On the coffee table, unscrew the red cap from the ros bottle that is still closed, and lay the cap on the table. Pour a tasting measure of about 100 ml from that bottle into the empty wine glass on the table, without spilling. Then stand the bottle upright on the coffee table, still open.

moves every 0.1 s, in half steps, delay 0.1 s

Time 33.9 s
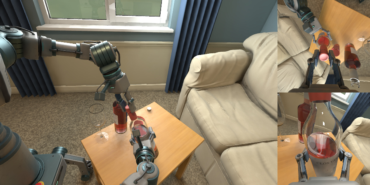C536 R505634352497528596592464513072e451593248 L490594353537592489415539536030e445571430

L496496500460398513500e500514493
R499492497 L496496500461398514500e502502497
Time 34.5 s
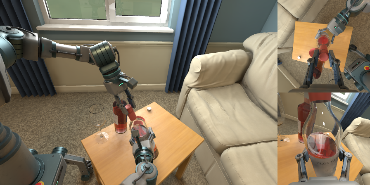C536 R505634352498528596592463512072e450593247 L490594353538592489438516423030e444574428

L494496499458398515500e500504496
L494496499458400515500e502498501
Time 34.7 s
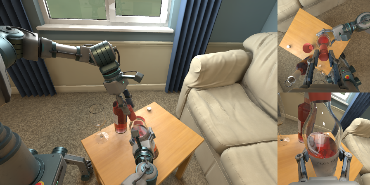C536 R505634352498527596592462512072e450593247 L490594353538592489471500404030e444575428

L494498499458400515500e500506496
L494496499458400515500e500500496
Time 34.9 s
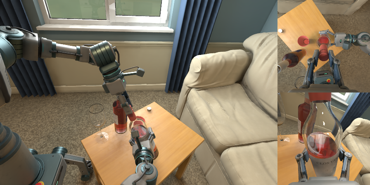C536 R505634352498527596592462512072e450594247 L490594353538592489509484402030e444575428

L492496498458398515500e500500496
L492496498458398515500e501498498
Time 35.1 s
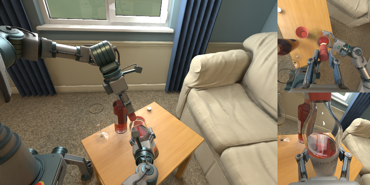C536 R505634352498527596592462512072e450594247 L490594353538592489546470416030e444575428

L493496496461404514500e501510491
L495496497467422513500e498520487
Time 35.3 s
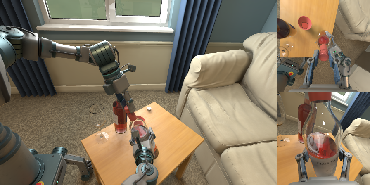C536 R505634352498527596592463512072e450594247 L490594353539592489574462445030e444575428

L494496499476446509514
R499492502 L494496499487472506500
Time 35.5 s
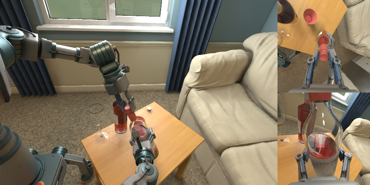C536 R505634352498527596592463512072e450593247 L490594353538592489587460471030e444577427

hold
hold
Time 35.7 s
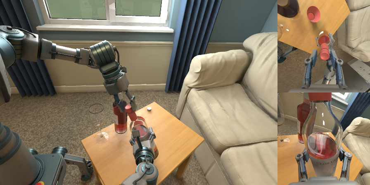C536 R505634352498528596593464512072e450593247 L490594353537592488590461479044e444578426

L498496499503504499500
L498496499509524496500
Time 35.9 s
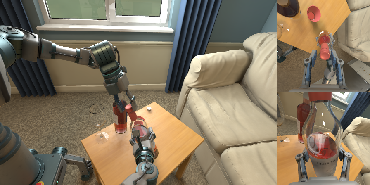C536 R505634352498528596593464512072e450593247 L490594353537592488590461479044e444578426

L496496500520550494500
L495496501530576490500
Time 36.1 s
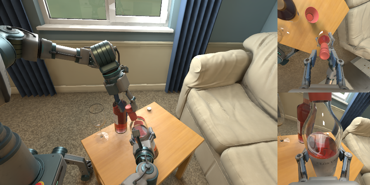C536 R505634352498528596593464512072e450593247 L490594353537592488586461466044e444577426

L497496501535594488500
L499496502540600487500e504462516
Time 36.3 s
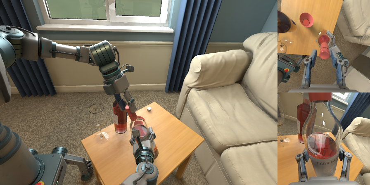C536 R505634352498528596593464512072e450593247 L489594353537592488568464436044e444575428

L497496501540600487500
L497494501539602489500
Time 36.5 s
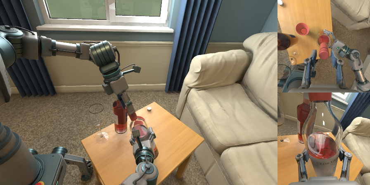C536 R505634352498528596593464512072e450593247 L490594353538592489538474411044e445571430

L497494501539600489500
L497496501540602487500e504468509
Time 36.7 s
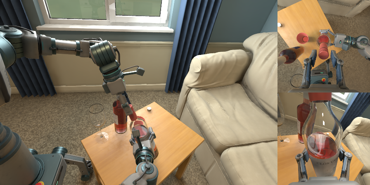C536 R505634352498528596593464512072e450593247 L490594353537592489500488401044e445567431

L496496500539602486500
L497496501539602489500
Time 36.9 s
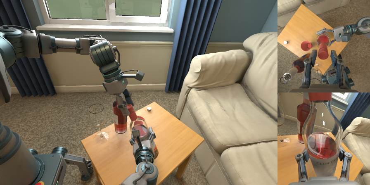C536 R505634352498528596593464512072e450593247 L490594353537592489463504407044e445563432

L497494501540600487500
L496494500540602487500e501470503
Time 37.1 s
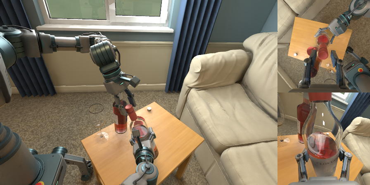C536 R505634352498528596593464512072e450593247 L490594353537592489432519430044e445560433

L496496500540602487500
L498496499540600487500
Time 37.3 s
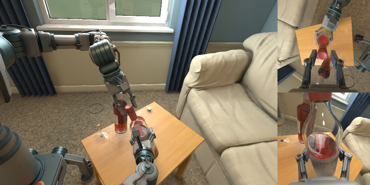C536 R505633352498528596593464512072e450593247 L490594353537592489412531464044e445557433

L497498501539600489500
L497496501539602489500
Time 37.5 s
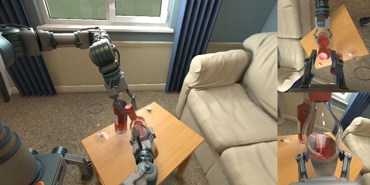C536 R505634352498528596593464512072e450593247 L490594353537592489408538504044e446554434

L497494501538598488500e500474504
L497494501531578488500
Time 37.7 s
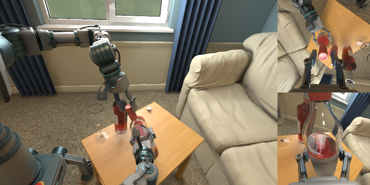C536 R505634352498528596593464512072e450593247 L490594353537592489418538544044e445552434

L497496501523556493500
L497496501512530496500
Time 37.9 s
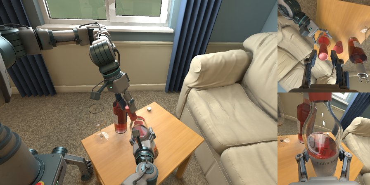C536 R505634352498528596593464512072e450593247 L490594353538592489435535567044e445549435

hold
L497496501500502500500
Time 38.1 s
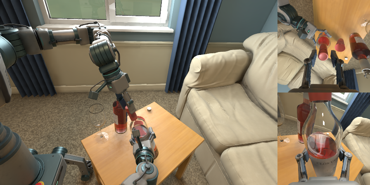C536 R505634352498528596593464512072e450593247 L490594353538592489441533574044e445548435

L498496499500500500460
L497496498500500500460
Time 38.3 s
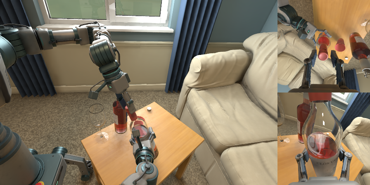C536 R505634352498528596593464512072e450593247 L490594353537592489441533574044e445548435

L496496500500500500460
L497496501500500500466
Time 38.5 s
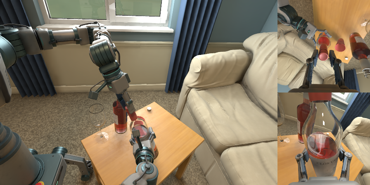C536 R505634352498528596592464512072e450593247 L490594353537592489442533574031e445548435

hold
hold
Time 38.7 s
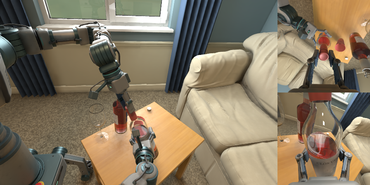C536 R505634352499528596593464512072e450593247 L490594353537592489441533574030e445548435

L496496500498494499500
L496496500489474503500
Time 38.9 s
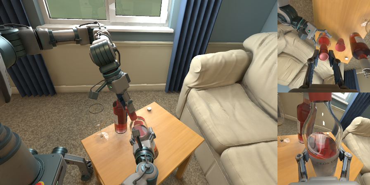C536 R505634352498528596593464512072e450593247 L490594353537592489441533574030e445548435

L497496501480450506500
L497496501470426510500
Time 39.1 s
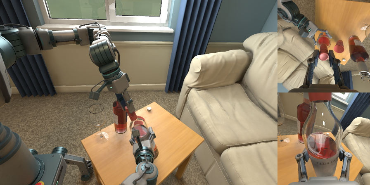C536 R505634352498528596592464512072e450593247 L490594353537592489431536563030e445549435

L497496501463408511500
L496496500461400511500e500522496
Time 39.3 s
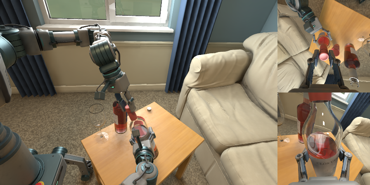C536 R505634352498528596592464512072e450593247 L490594353537592489415539535030e445551434

L496496500460398513500
L496496500458398515500
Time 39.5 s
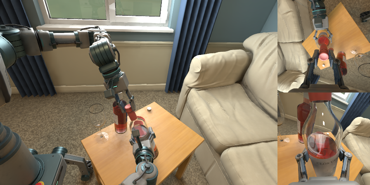C536 R505634352498528596592463512072e450593247 L490594353538592488408538495030e445553434

L495498501460400516500
L496498500460398516500
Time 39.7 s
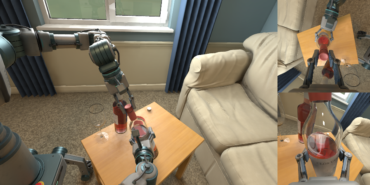C536 R505634352498528596592463512072e450593247 L490594353538592488416529455030e445556434

L494498499460398516500e502526492
L494498499458400515500
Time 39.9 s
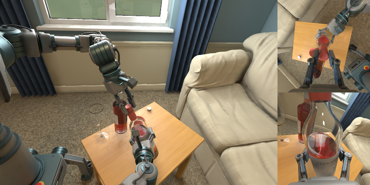C536 R505634352498528596592463512072e450593247 L490594353538592489438516423030e445560433

L494496499458400515500
L494496499458400515500
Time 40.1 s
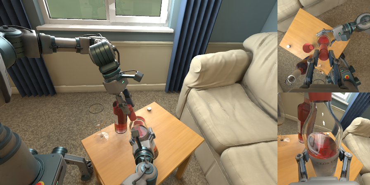C536 R505634352498528596592463512072e450593247 L490594353538592489471500404030e445562433

L494496499458400515500
L494494499458400515500e497530489
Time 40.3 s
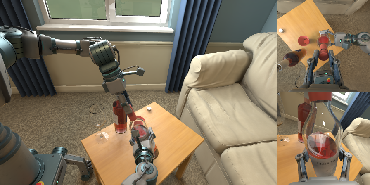C536 R505634352498528596592462512072e450593247 L490593353538592489509484402030e445566431

L494494499458398515500
L494494499460400513500
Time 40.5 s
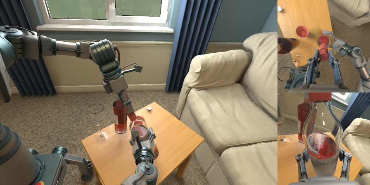C536 R505634352498527596592462512072e450593247 L490593353537592489546471416030e445569430

L492494498461404511500
L494494499469422509500e499526486
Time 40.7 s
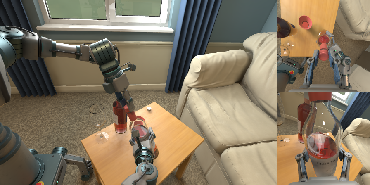C536 R505634352498527596592463512072e450593247 L489593353537592488574463444030e445573429

L494492499479444508500
L494494499488470504500
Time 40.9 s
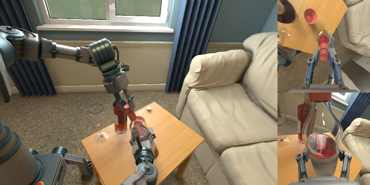C536 R505634352498527596592463512072e450594247 L489592353537592488587461470030e444576427

hold
hold
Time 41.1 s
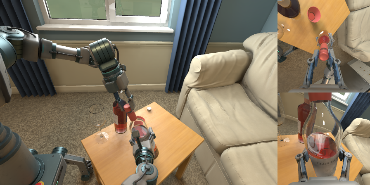C536 R505634352498527596592463512072e450594247 L489592353537592489590461480030e444577426

L497496498
L496494500
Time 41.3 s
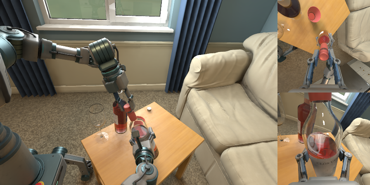C536 R505634352498527596592463512072e450594247 L489592353537592489590461480030e444577426

L490482501
L488472504e504474509
